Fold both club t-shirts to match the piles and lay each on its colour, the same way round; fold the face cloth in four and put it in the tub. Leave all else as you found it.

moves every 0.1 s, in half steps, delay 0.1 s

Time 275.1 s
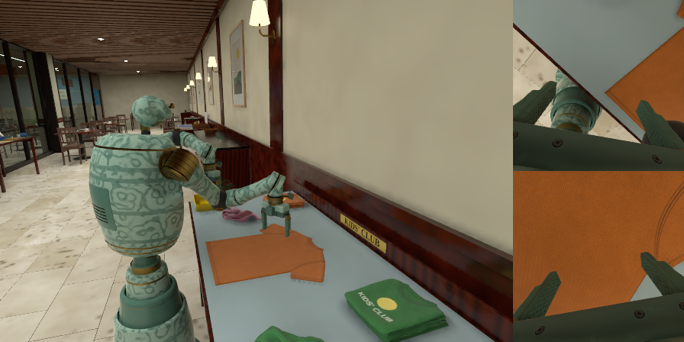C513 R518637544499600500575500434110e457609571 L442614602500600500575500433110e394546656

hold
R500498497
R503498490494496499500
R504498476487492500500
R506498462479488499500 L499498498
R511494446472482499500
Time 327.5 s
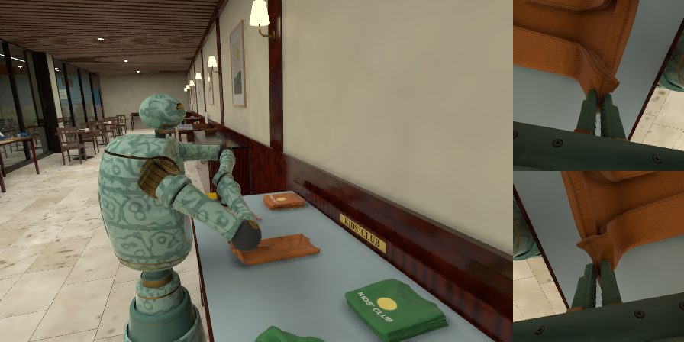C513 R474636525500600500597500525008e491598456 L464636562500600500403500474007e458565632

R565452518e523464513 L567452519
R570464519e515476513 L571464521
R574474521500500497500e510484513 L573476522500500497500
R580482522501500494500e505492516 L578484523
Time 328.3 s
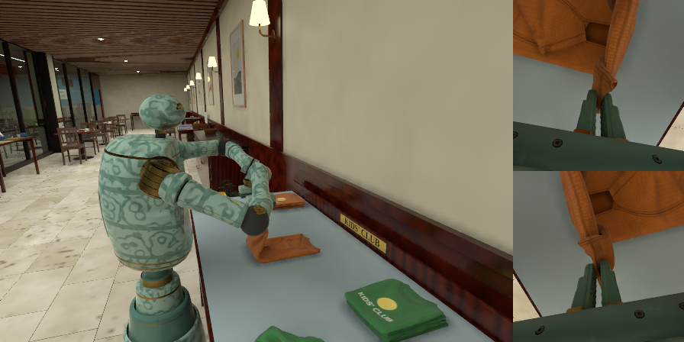C513 R506625533503600501597497526008e497589463 L496625571503600501404503474007e458557633

R581508523503500490500e492520536 L581508523503500490500
R580520522503500490500e485530539 L578518523503500490500
R579528520503500490500 L576528523503500490500
R573538519503500490500 L574536521503500490500
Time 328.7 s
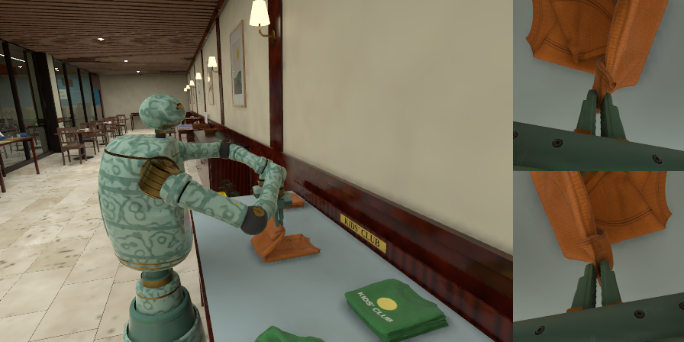C513 R523628538507600502596493526008e496592470 L513627575508600502404508474007e461561629

R570542519501500489500 L571542521503500490500
R566542517501500489500 L566542520503500490500
R561540516503500488500 L560542519504500489500
R555544516503500488500 L555544516504500489500
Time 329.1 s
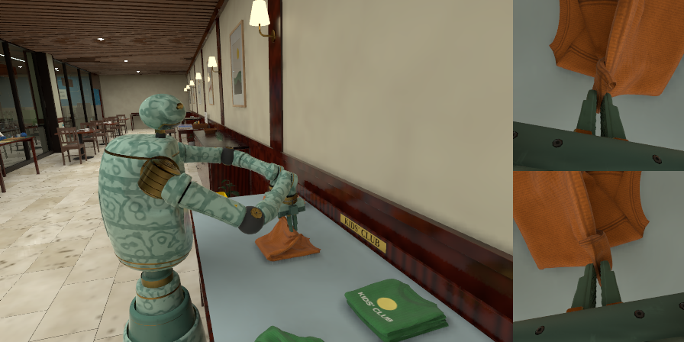C513 R538636542513599503596487525008e493595479 L528636580513599504404514474007e464567622

R553548512503500488500 L550546512503500488500
R548548513501500489500 L545548513503500488500
R543546513503500490500 L541546511503500490500
R537542509503500490500 L536544510503502490500
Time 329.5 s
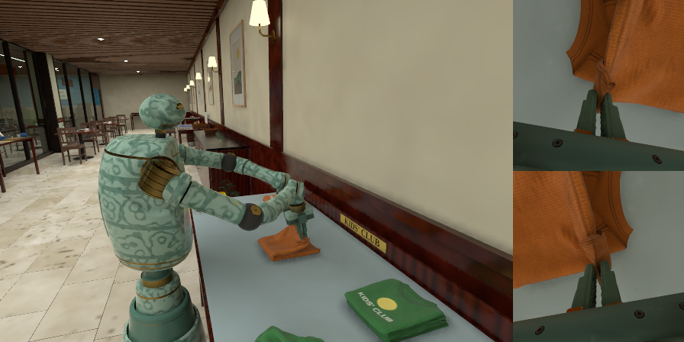C513 R548646545519598505595480525008e492595485 L539646583520598506406521474007e465574615

R533542507503500488500 L532542508503502490500
R529540508503500488500 L529540508504500489500
R525538509503500490500 L525538506504500489500
R522534506501500492500 L521534504503500490500
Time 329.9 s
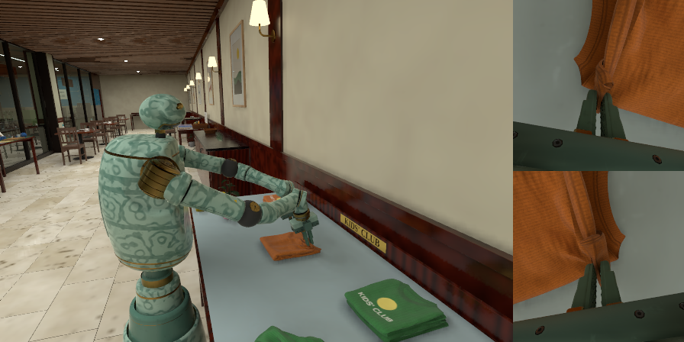C513 R555655547525596507593474524008e491594491 L546654584526596507407527475007e466580607

R516530505501500492500 L515530503502500493500
R510518503 L510518503
hold
R500500500500500497500 L500500500500500497500
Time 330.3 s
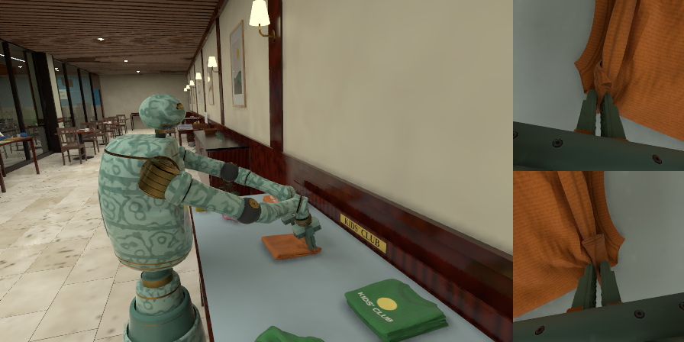C513 R558660548529595508592470524008e490593495 L548660585529595508408530475007e467583601

hold
hold
hold
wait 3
R507498502502500496512 L506496501502500496513
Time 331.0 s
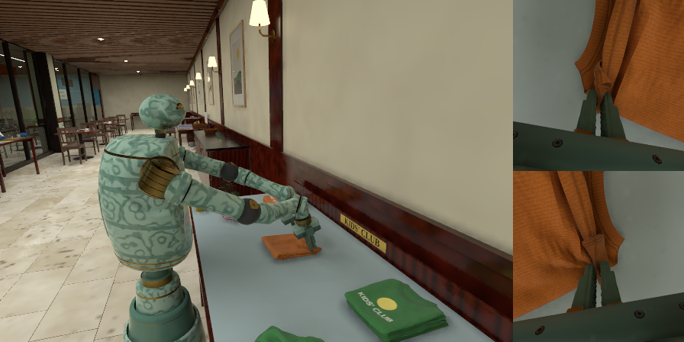C513 R558660548530595508592469524008e490594495 L548660585530595508408531475007e467584602

R514496505502498493500 L512494503502502493500
R522498506503498488500 L522496506503502488500
R529500508503500485500 L529500508503500485500
R536500510505500484500 L535502509505500484500
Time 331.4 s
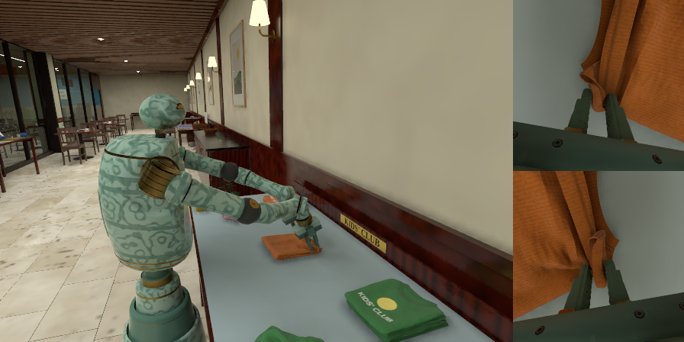C513 R561659549534593509590464524020e490593495 L551659586535593509410536476020e467583602

R539498511505500481500 L539500511505500481500
R532498508505500481500 L533498510505500481500
R523496507505500486503 L523494507505500486503
R511482504 L511482501
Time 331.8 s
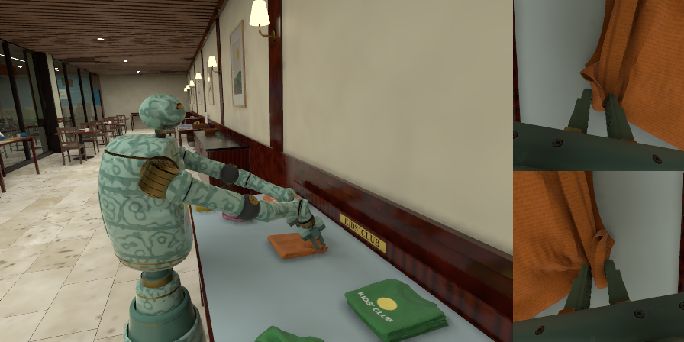C513 R568660551546588512585452523020e490591499 L558659588546588512415548477020e467585597

R501468502500500503504 L502470499498500501500
R495460496 L494462499498500504500
R493460498498500504500 L492460499499500506500
R493476498 L493474498
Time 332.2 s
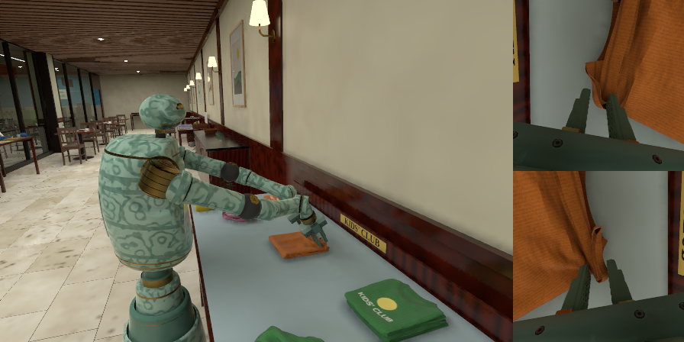C513 R570654551546588513585452523024e491591497 L560654588547587513416549477023e467582600

hold
hold
hold
hold
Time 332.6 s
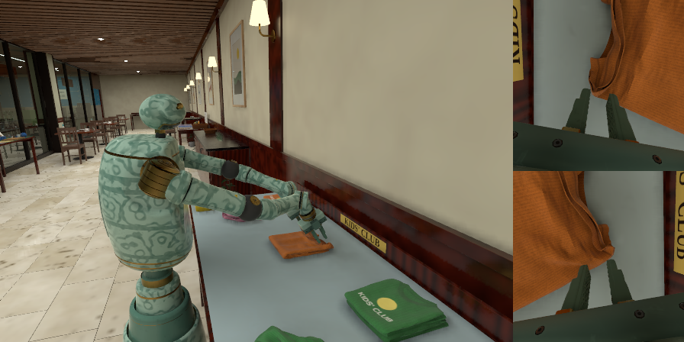C513 R569651551545588512585453523024e492591495 L559651588545588513415547477023e468581602

hold
hold
hold
R479488496498500507503 L481490495496500505503
R458478492497500512506 L460478488496500511506e497478545
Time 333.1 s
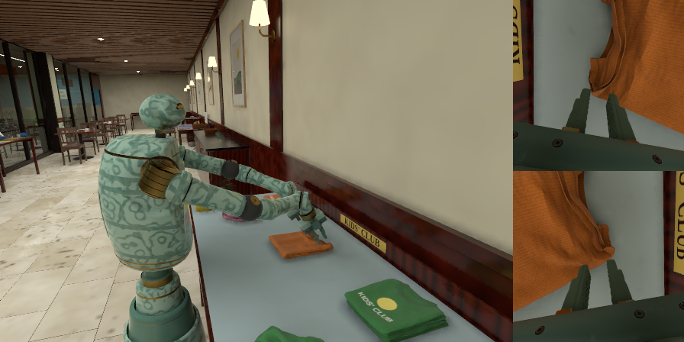C513 R568651551545589512586453523024e492591495 L558651588545588512414547477023e468581602

R442470487495500516500 L443470486495500516500
R430470481495500519504 L430470481494500522504
R420474478494500525500e501518462 L419476477492500526500
R412482477492500526504e499518466 L413482476492500526504
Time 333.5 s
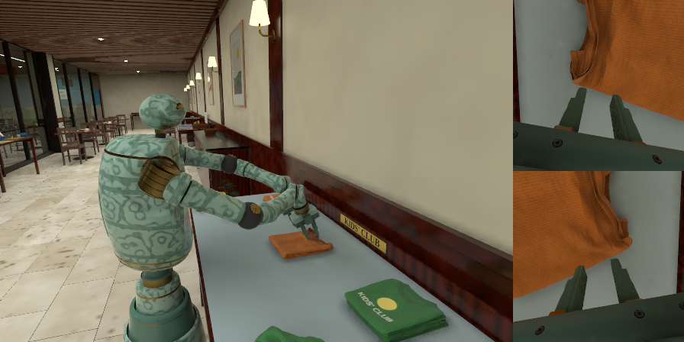C513 R556645548534594509590465524034e492595487 L546645584534594509409535476033e466576612

R409490477492500526500 L408492475492498526500
R408500475492500526504 L408500475492498526504
R413508476493500523500 L413508476493500523500
R417514478494500522500 L420512478494500522500
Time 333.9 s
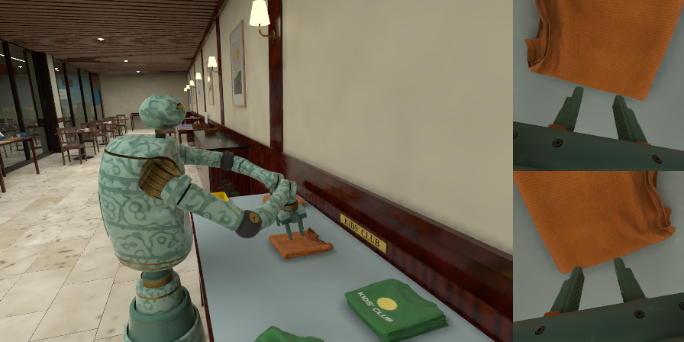C513 R537644543517598505595482526042e491599480 L528644579517598504405517474041e463574621

R431516483495500519500 L431514483496500518500e492496516
R446514486495500514500 L445514484497500515500
R467510490497500510500 L468510492
R486504495498500504503 L488504497498500504503
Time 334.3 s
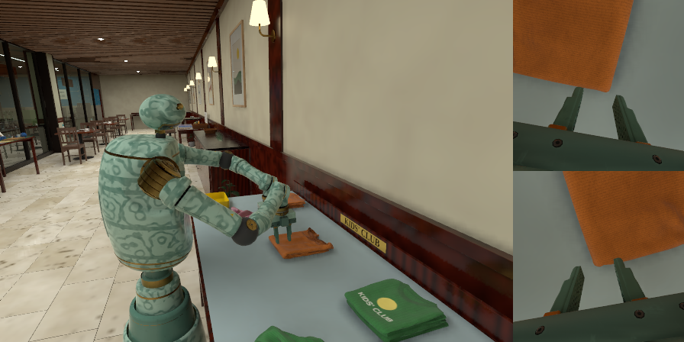C513 R525647540506600502596494526042e488604476 L515647576506600501404506474041e461573625

hold
hold
hold
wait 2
R503514500502498499497 L499514498502500499497
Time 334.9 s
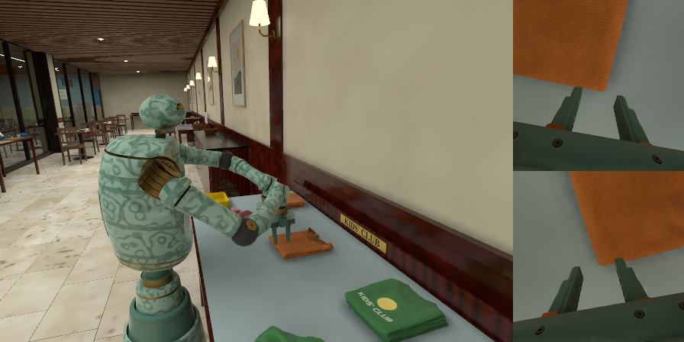C513 R524647539505600501596495526045e488604475 L514647576505600501404505474044e461574625

R504532502502498496495 L500530497502498496495
R507546502502498496500 L501544494501496494500
R508550501501496494500 L502548496502496493500
R506548501501496494500 L502544496502498493500
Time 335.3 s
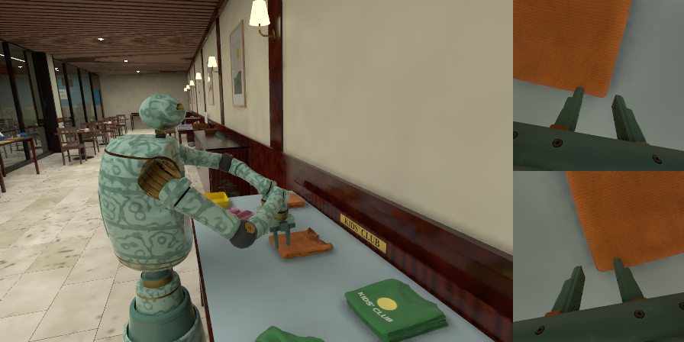C513 R525653540507600502596493527040e486606476 L514653575507600502404507473039e461577624

R506538501 L502536496502498496500
R503520500503498498500 L500520497
R500508500502498499497
hold
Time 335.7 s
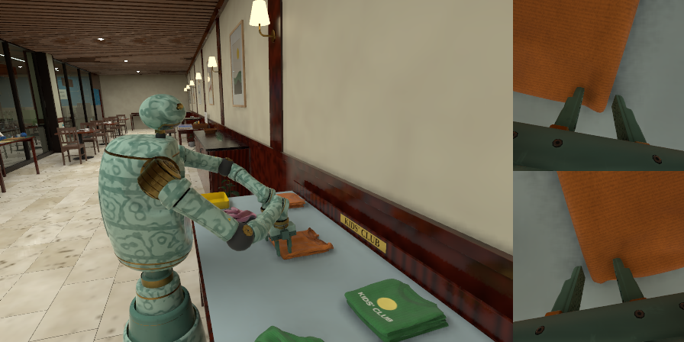C513 R526661540509600503595490529040e484609476 L515661575509600503405510471039e460582621

hold
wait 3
R500500500 L500500500
R500502500 L500504500
R500504500 L499506498
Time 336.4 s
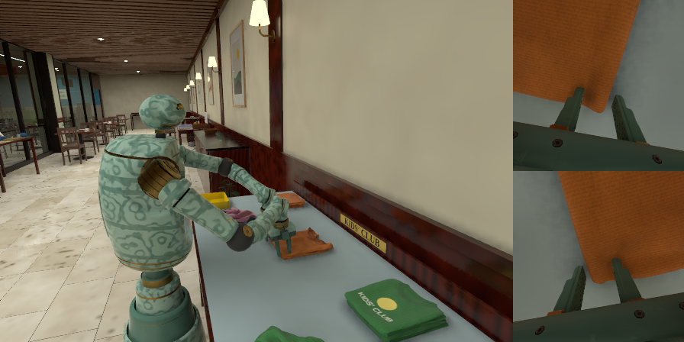C513 R526661540510599503595490529037e484609476 L515661575510599503405510471039e460582621

R500506500 L499506498
R498506501 L500506500
R498504501 L500506500
R500504500 L500506500
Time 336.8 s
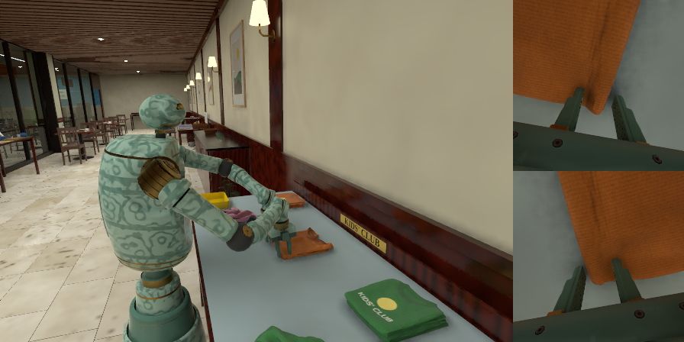C513 R526662540510599503595490529037e484609476 L515662575510599503405510471039e460583621

R500506500 L498506501
R500506500
hold
L500504500500500500500
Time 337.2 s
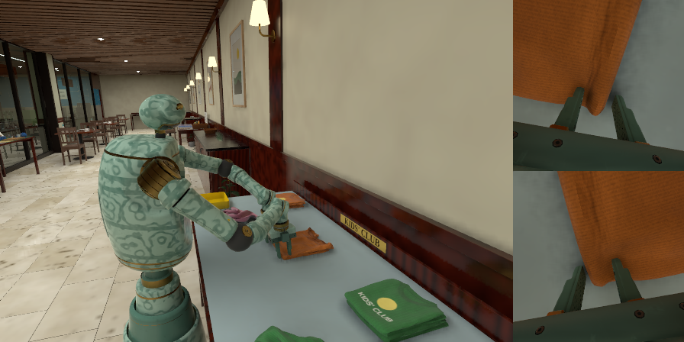C513 R526663540510599503595490529037e484609476 L515663575510599503405511471039e460583621

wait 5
R500504500
R500504500500502500495 L498504501500500500492
R500504500 L500504500
R503504500500500500492 L501504502498500501490
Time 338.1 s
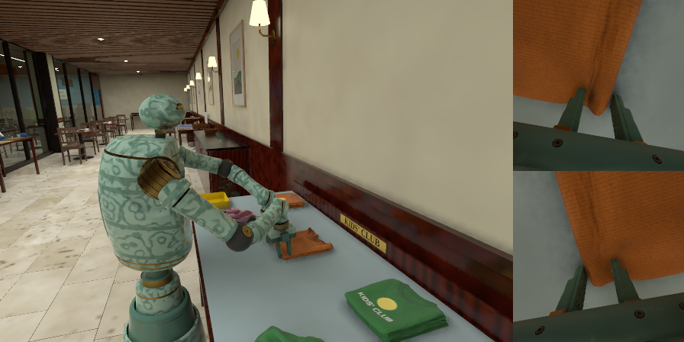C513 R527663540510599503595489529032e484609476 L515663575511599503405511471032e460583621

L503504500
R503506500500500503490 L501506502501500502490
R503506500500500503490 L503506500501500502490
R503506500498500501493 L503506500498500501494
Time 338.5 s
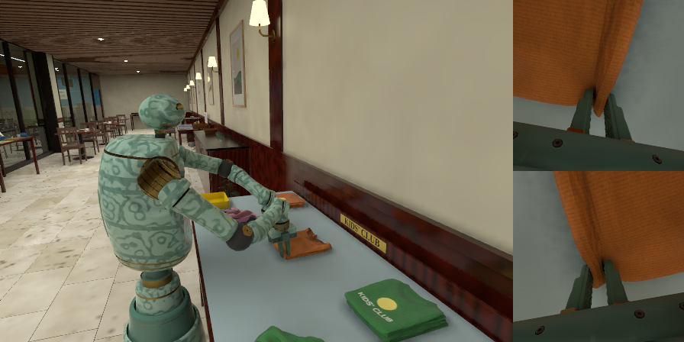C513 R527663540510599503595490529017e484609477 L516662575511599503405511471016e460583620

R503504500 L502506503
R504504499500500500494 L502506503501500502494
R504506499500500500494
R504506499 L501506502
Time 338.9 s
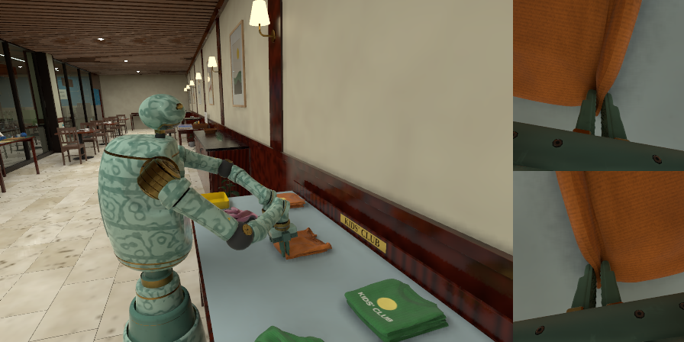C513 R528663541510599503595489529008e484608477 L517662575511599503405511471009e460583620

R504504499 L502506503
R504504499 L504506502
R504506499
hold
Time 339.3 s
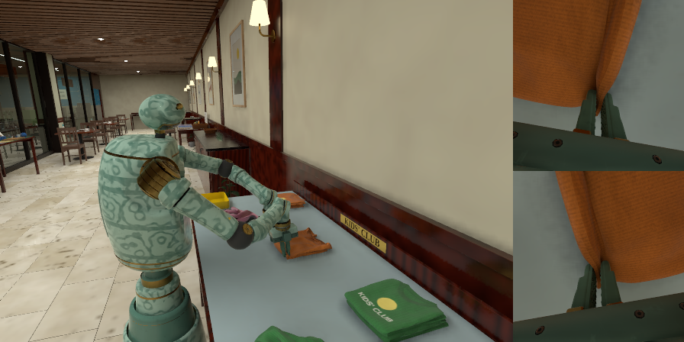C513 R529663541510599503595489529008e484608478 L517662575511599503405511471008e461583619

R502504499
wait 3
R504492499 L502494503
R507480500500500503500 L508482504498498501500
R508470501 L511472504500498503500
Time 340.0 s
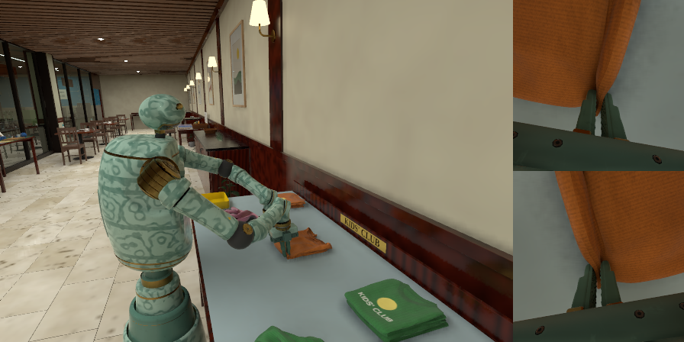C513 R529663541510599503595490529008e485608478 L518662575510599503405511471008e461583619

R508466501500500503500 L508466504500500503500
R508460501 L508462501500500503500
R507458502500502503500 L510460503498500504500
R507456502 L510456503
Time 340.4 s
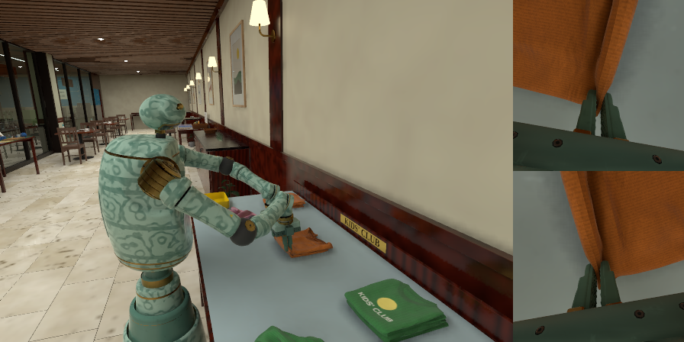C513 R531656541508600503595491529007e487605479 L520655576508600503405509471008e462579620

R508454501498500504500 L508454504500500503500
R508448501 L507452502500500503500
R506448501498500504500 L507450500498500504500
R503444500 L506444501
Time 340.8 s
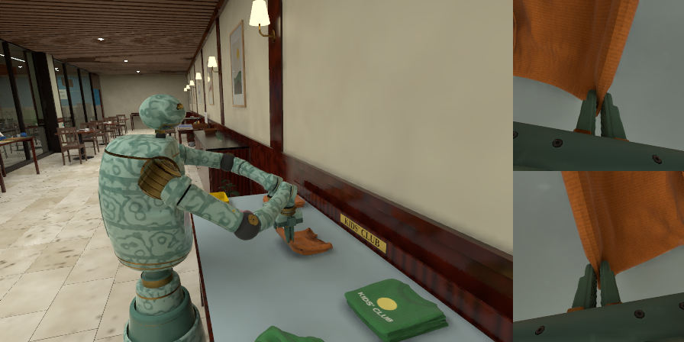C513 R533646542506600502595494529007e490600480 L522646577506600502405506471008e463574621

R503442500500500503500 L504442502500500503500
R504438499498500504500 L503438500500500503500
R504434499 L503434498498500504500
R503432498498500504500 L503432498499500506500
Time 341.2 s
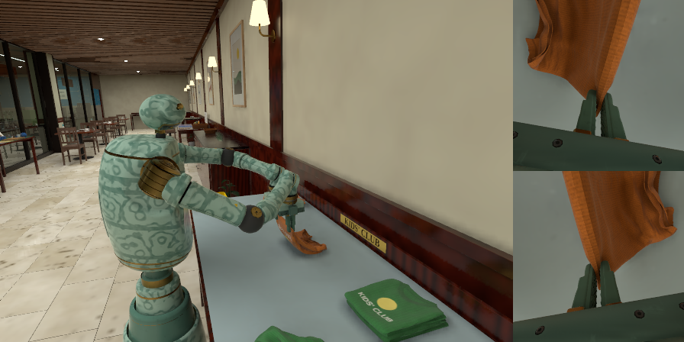C513 R534634542503600501596496529007e494594481 L523634577504600501404504471008e464568621

R502432496 L503430498
R502432496500500503500 L504432495500500503500
R501432494498500504500 L502432493498498504500
R500434490498494504500e520440487 L497434490498492504500
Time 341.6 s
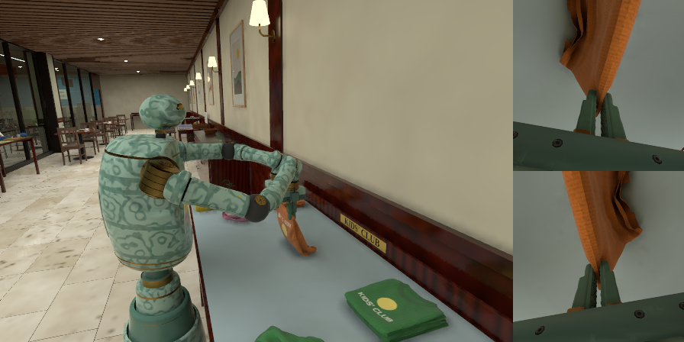C513 R534620541501600501596498529007e498585481 L524620576502600500404502471008e465560621

R496434485500488503500e520442480 L488434484500486503500
R489436479501482502500e517442467 L474436472500482500500e497446500
R484438472500478500500e515444461 L461438462500480500500
R483446468500478500500e510450457 L453446455500478500500
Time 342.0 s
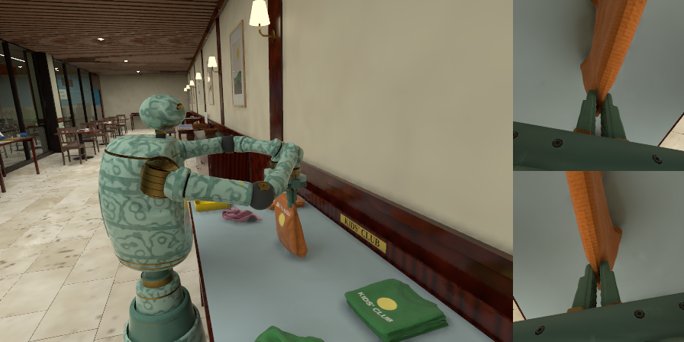C513 R534606538500600500593500537007e502572477 L521606573500600500407500462008e465550620

R483460468500478500500e507460460 L452460451500478500500
R486476468498474501500e502476463 L455476449498474501500
R488490471498472501500e500488467 L459488451498472501500
R492494473501470502500e499490466 L462494451498470501500
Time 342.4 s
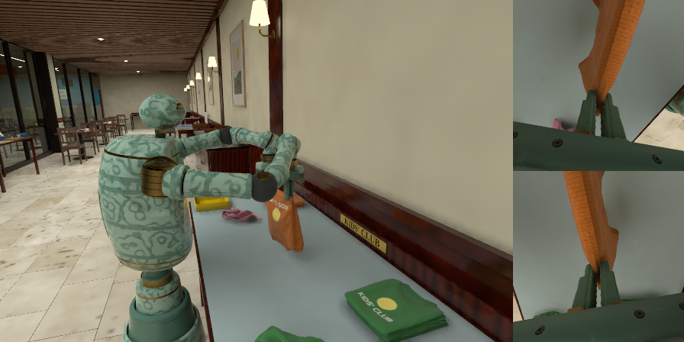C513 R531597532500600500585500552007e504564468 L512597563500600500415500447008e464541619

R492494473501470502500e498496471 L462496448498470501500
R491494472500470500500e498502474 L463494445500470500500
R492496473498470501500e498500474 L463496445500470500500
R495498474498470501500e498494474 L464496444498470501500
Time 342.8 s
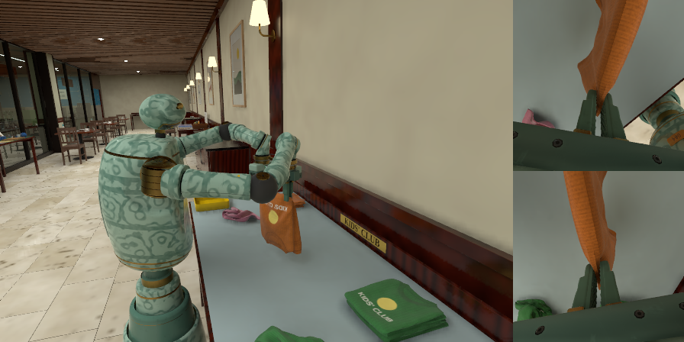C513 R529596526500600500572500569007e504563462 L504596552500600500429500430008e465535614

R493498475500470500500e496492472 L469496443498470501500
R492498476500470500500e495496474 L470496445500470500500
R493498478500470500500e496496478 L473498445500472500500
R494498479500472500500e497498480 L475498448498472501500
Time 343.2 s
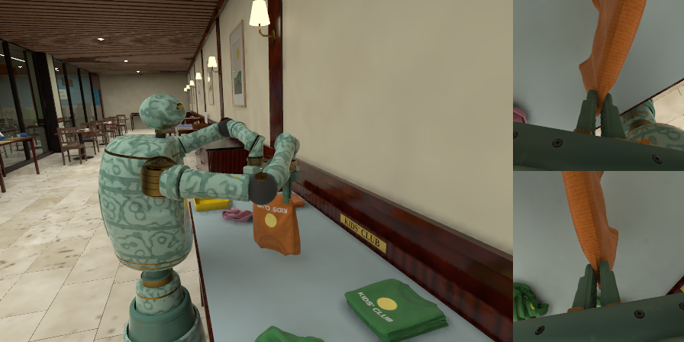C513 R528596521499600500555500584007e503562456 L497596541500600500446500416008e466530606

R494498482500472500500 L481498452498472501500
R494498482500472500500 L483498452500472500500
R492498483500472500500 L485498451499472498500
R492500483500474500500e495494481 L485500454499474498500
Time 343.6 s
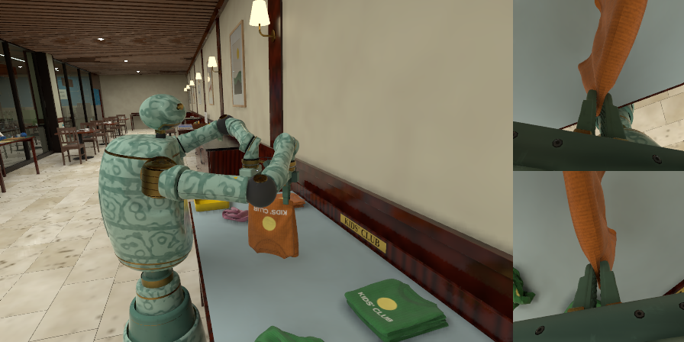C513 R527596517500600500536500593007e502563452 L493596530500600500464500407008e466526597

R493500488500474500500 L487500457500474500500
R494500489500476500500 L490500457500476500500
R493502488500476500500 L490500457498476501500
R495502486500476500500 L491500459499476498500
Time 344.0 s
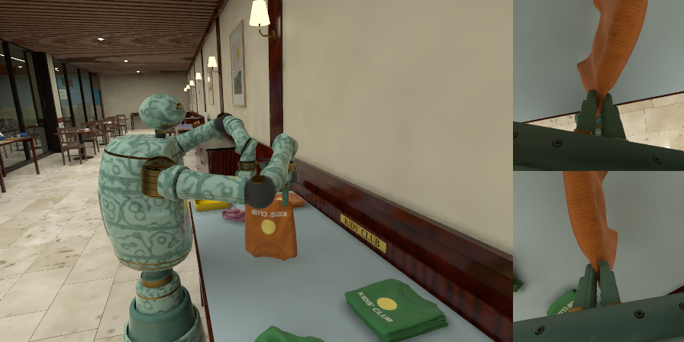C513 R525596514500600500518500598007e501563449 L490596521500600500483500402008e466524587

R494500489500476500500e497494487 L491500462499478498500e500500467
R494502489500478500500 L492500463500480500500e504514472
R495502491500480500500 L493502465498480501500e507522477
R495502491500482500500 L494504466500480500500e506522475
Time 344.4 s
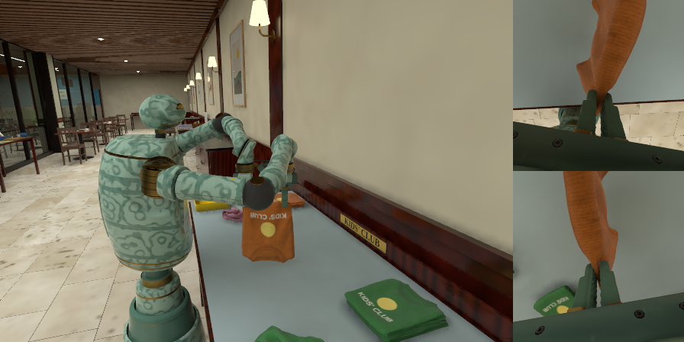C513 R524596511500600500501500600007e500563446 L488596513500600500499500400008e466524580

R495500494500482500500 L497502470499482498500e502512473
R495502494500482500500 L496502472499482498500e499506476
R495502494499482498500e497496492 L496500472499482498500e499508476
R495502494499484498500e498492491 L498500474500484500500e502514476
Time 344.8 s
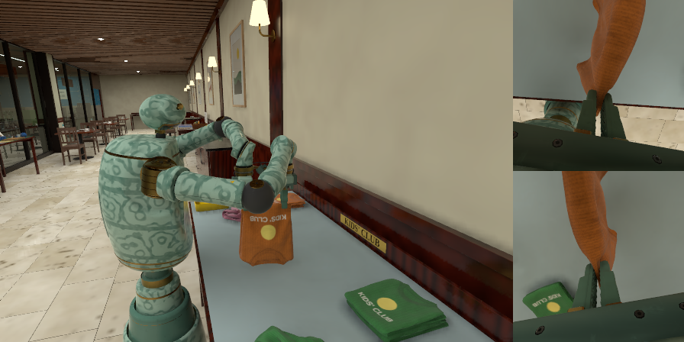C513 R524597510500600500488500599007e500564445 L488597506500600500513500401007e466527574

R496500495500486500500e498494494 L499502476500486500500e500514477
R495500496501488502500 L500502477500488500500e501516482
R496500498500490500500 L501500482499490498500
R497502500500492500500 L499500488500494500500
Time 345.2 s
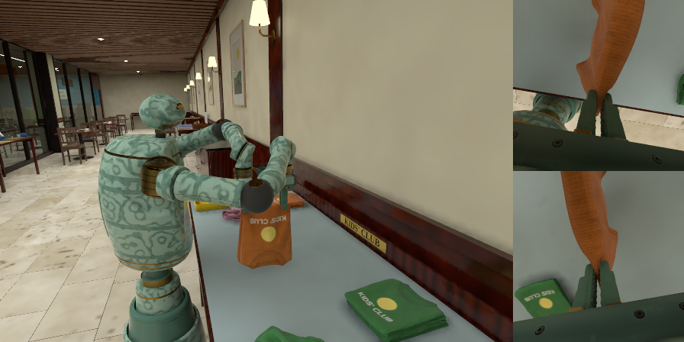C513 R523597508500600500478500597007e499563443 L488598501500600500523500403007e467530569

hold
L498500501
R499498498
hold
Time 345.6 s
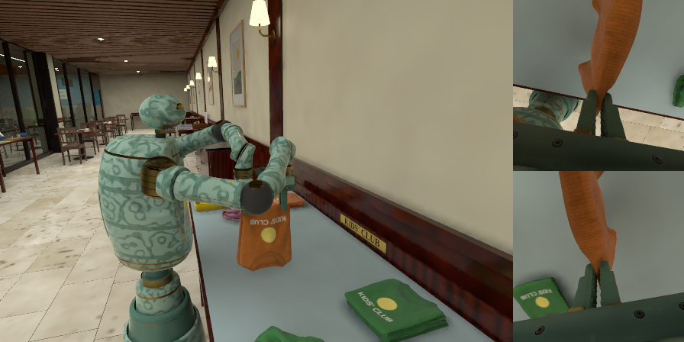C513 R523598508500600500474500597007e499564443 L488598499500600500526500403007e466531568

hold
hold
hold
R498510507 L498510507e507514510
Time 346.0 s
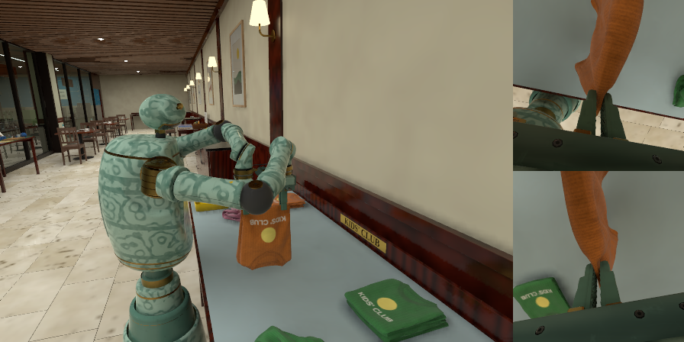C513 R523598508500600500474500597007e499564443 L488598499500600500526500403007e466531568

R494520512 L494522512e514530522
R492530519 L493530518
R491532522 L493532520
R491534525 L491536525
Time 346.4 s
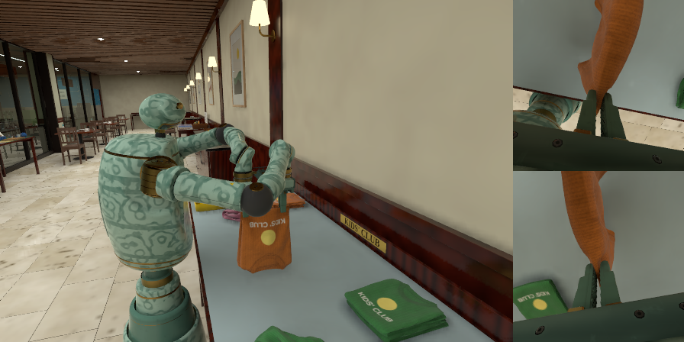C513 R522602510500600500474500597007e499567445 L487602501500600500526500403007e469535571

R492536529499500498500 L491538527
R490538536496500498500 L490538533497498500500
R488538540496500498500 L488538540494500499500
R486538544496500498500 L485538547494500499500
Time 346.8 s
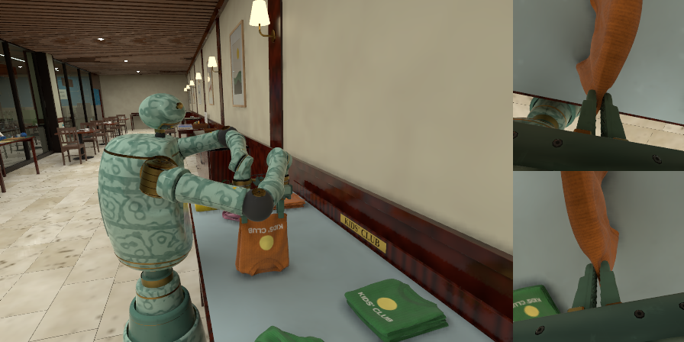C513 R520610516500600498474502597007e500572450 L485610507500600499526499404007e470538577

R485540547494500499500 L487540548494500499500
R485544549493500498500 L487544548493500498500
R486546551493500498500 L485548549493500498500
R486546551493500498500 L483548551493500498500
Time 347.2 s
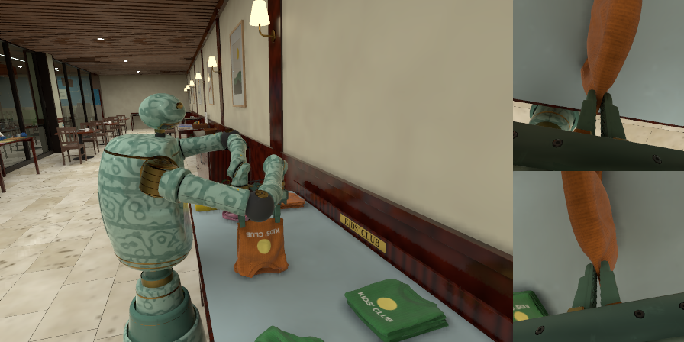C513 R518619526501600494475506597007e501577460 L483619517502600494526494404007e472543589

R485548549492500496500e494534558 L483548551493500498500
R487550548492498496500 L485550549493500498500
R487550548493498498500 L487552548492500499500
R487550545492500496500 L485552547492500499500
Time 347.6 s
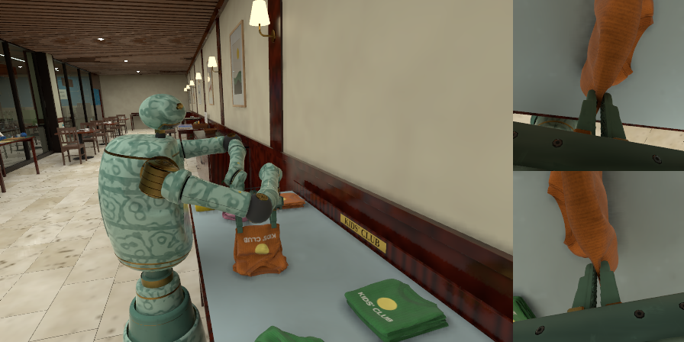C513 R515629537503599488475512596007e500583472 L480629528503599489526488404007e471550602

R486552544492500496500 L484552545490500497500
R487552543490500497500 L487552543490500497500
R489550539490500497500 L488550540490500497500
R490548536492500496500 L488550537492500496500
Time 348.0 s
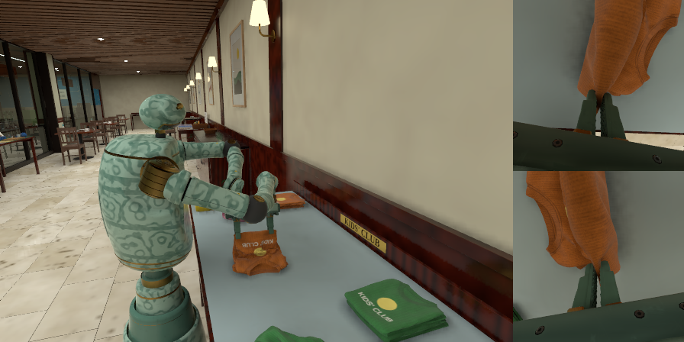C513 R512640546504598482475519595007e496588485 L477640537505598482526481405007e468559614

R490546533492500496500 L488546534492500496500
R490542533492498496500 L490544533490500497500
R492538529490498497500 L490540530490500497500
R492536526490500497500 L492536526490500497500
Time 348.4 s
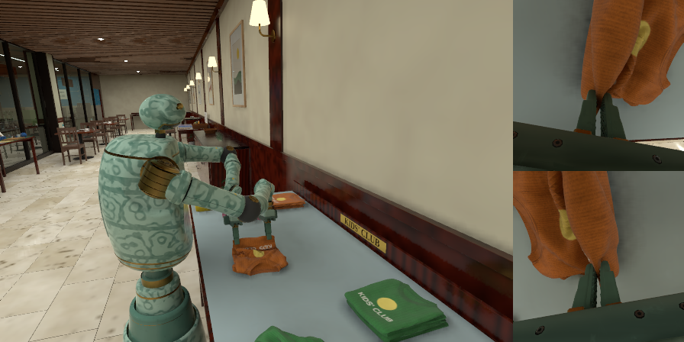C513 R510650553506597475475526593007e490592497 L475650544507597475525474407007e462568624

R493532523492500496500 L493532523490500497500
R493528520492500496500 L493530520490500497500
R495524516493500498500 L493526518493500498500
R497514510496500498500 L497514510
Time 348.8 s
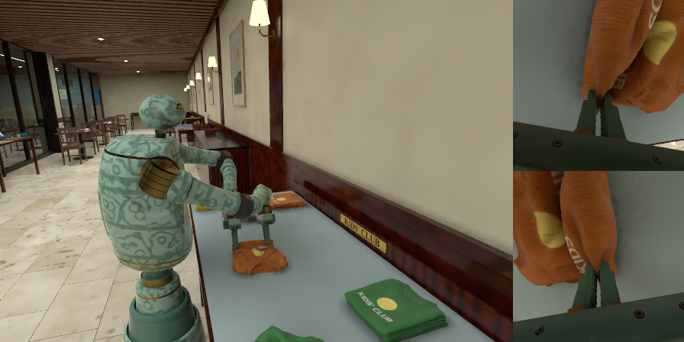C513 R509657559508594468476533591007e484593508 L474658549508594468524467409007e456575632

L500504503
hold
hold
hold
